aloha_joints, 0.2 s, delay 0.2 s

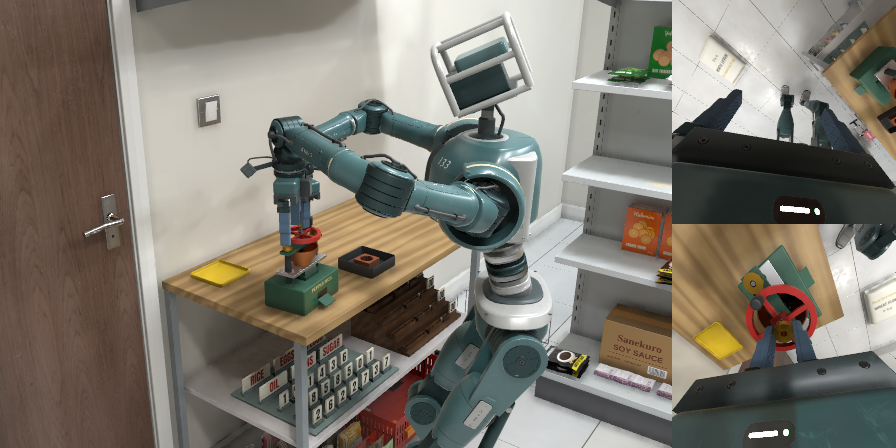R joints 102 34 -101 95 -81 85 -163, 481 -137 229, 0 0 -100, -68 73 0, 25. L joints 122 50 -104 101 112 -97 50, 442 238 354, 0 0 -100, 0 -100 0, 110. Torso joints 415. Base. Camera 184 1636 904, 11 -93 -35, -99 -11 0
[2.124, 0.865, -1.813, 1.756, 1.951, -1.690, 0.869, 1.00, 1.776, 0.589, -1.760, 1.657, -1.408, 1.486, -2.848, 0.23, 0.415, 0.000, 0.000, 0.000]

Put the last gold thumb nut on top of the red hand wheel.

[2.124, 0.865, -1.813, 1.756, 1.951, -1.690, 0.869, 1.00, 1.764, 0.591, -1.766, 1.648, -1.417, 1.477, -2.856, 0.00, 0.415, 0.000, 0.000, 0.000]
